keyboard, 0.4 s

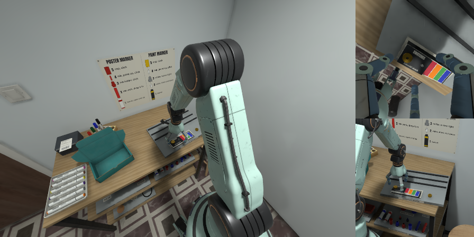R -8 625 454, 1 100 -1, 80 0 61, 100, tips 0 -58 146, 50 29 147, -50 29 147. Base. Camera 713, 0 70 71, 100 0 0

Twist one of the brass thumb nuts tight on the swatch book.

> d24 w9 q15
